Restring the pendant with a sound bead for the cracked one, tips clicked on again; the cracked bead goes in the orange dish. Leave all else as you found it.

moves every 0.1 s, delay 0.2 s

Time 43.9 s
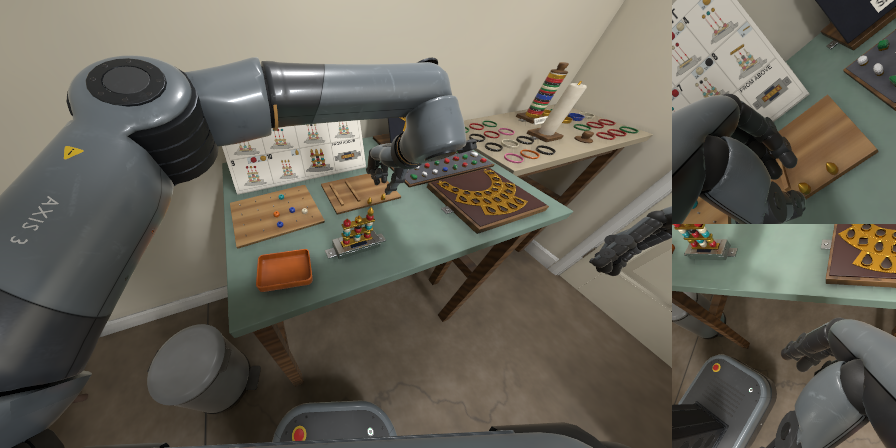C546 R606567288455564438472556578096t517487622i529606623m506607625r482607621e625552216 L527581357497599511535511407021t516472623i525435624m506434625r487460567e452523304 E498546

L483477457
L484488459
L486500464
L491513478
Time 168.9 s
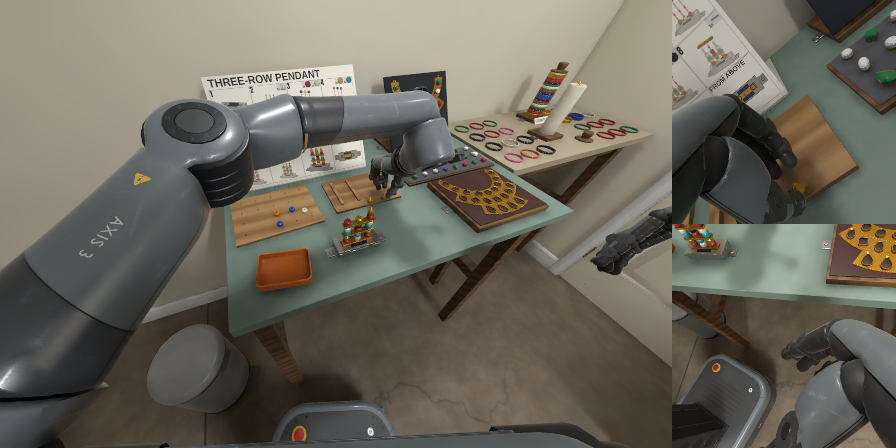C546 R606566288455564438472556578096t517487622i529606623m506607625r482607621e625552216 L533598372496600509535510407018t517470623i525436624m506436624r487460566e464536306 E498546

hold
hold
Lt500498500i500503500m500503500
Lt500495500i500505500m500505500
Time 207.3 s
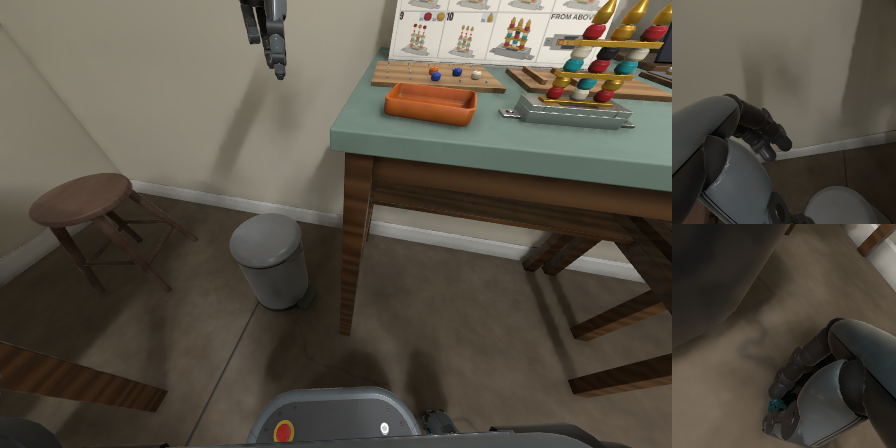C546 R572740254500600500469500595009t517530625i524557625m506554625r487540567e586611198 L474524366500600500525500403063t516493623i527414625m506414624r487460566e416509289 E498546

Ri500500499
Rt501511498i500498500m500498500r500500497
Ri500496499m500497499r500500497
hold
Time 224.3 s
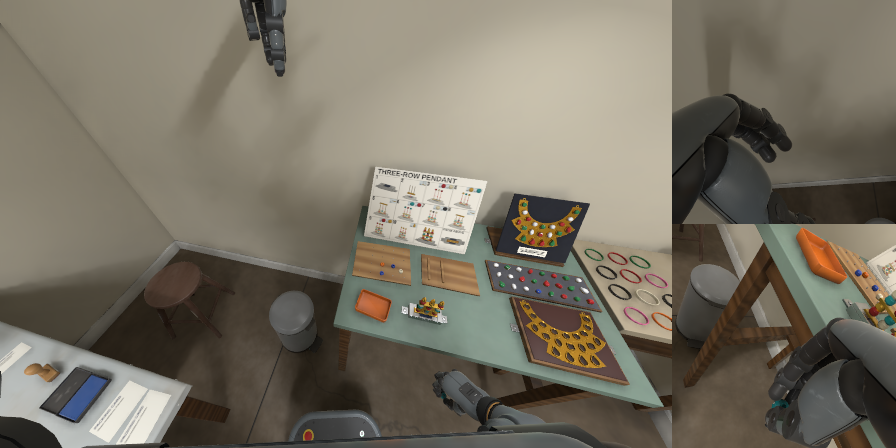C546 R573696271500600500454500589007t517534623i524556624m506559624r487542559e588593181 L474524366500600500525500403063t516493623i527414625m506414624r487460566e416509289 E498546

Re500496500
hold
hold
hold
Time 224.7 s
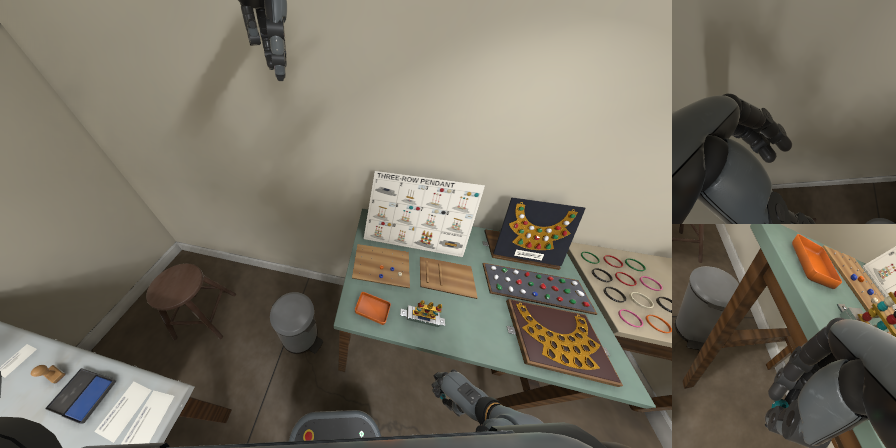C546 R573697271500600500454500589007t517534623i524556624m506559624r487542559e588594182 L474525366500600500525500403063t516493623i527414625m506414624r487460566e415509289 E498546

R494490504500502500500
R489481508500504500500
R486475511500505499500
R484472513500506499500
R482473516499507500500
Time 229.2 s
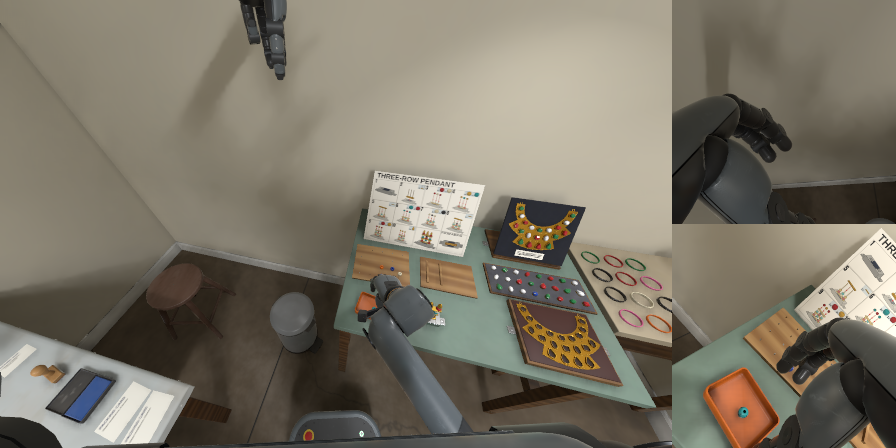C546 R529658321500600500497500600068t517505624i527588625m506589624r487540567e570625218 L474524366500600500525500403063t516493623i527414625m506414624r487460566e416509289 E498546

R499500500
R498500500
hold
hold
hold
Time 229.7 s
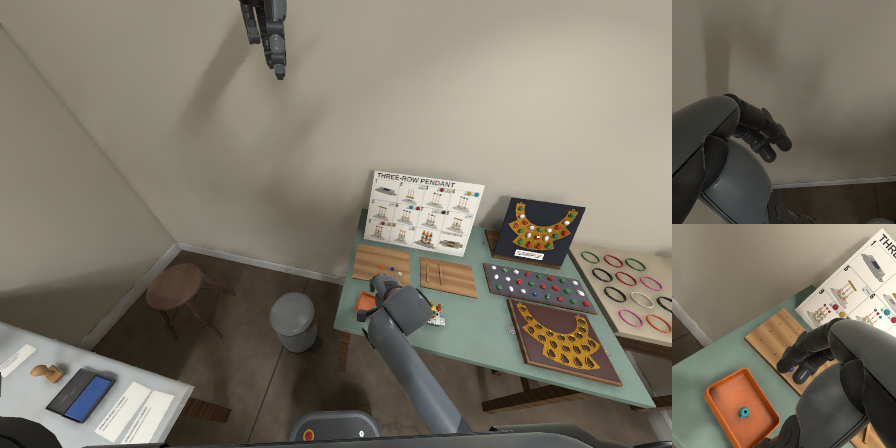C546 R529658321500600500497500600068t517505624i527588625m506589624r487540567e570625218 L474524366500600500525500403063t516493623i527414625m506414624r487460566e416509289 E498546

hold
hold
hold
hold
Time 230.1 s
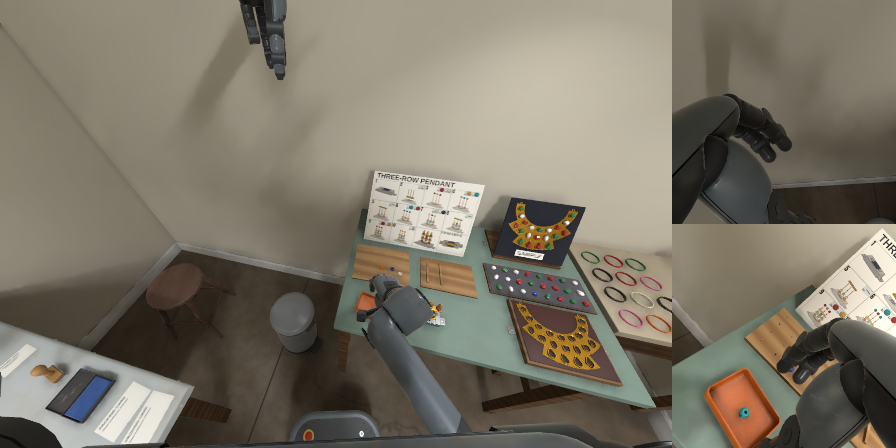C546 R529658321500600500497500600068t517505624i527588625m506589624r487540567e570625218 L474524366500600500525500403063t516493623i527414625m506414624r487460566e416509289 E498546

hold
hold
hold
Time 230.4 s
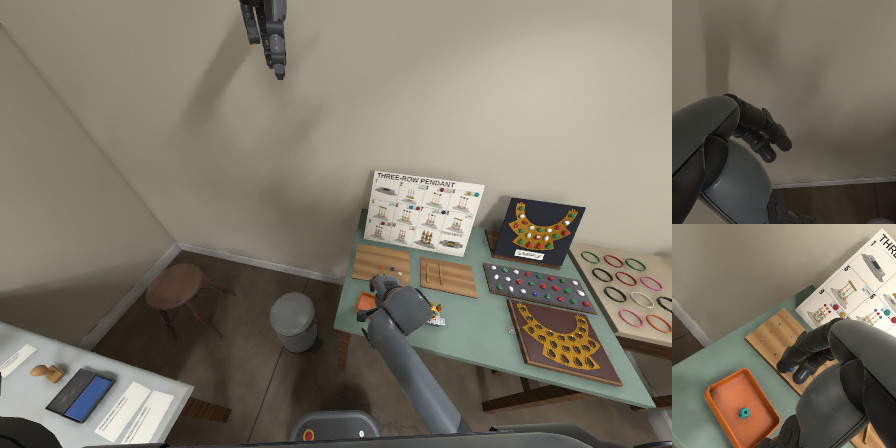C546 R529658321500600500497500600068t517505624i527588625m506589624r487540567e570625218 L474524366500600500525500403063t516493623i527414625m506414624r487460566e416509289 E498546

hold
hold
hold
hold
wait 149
done
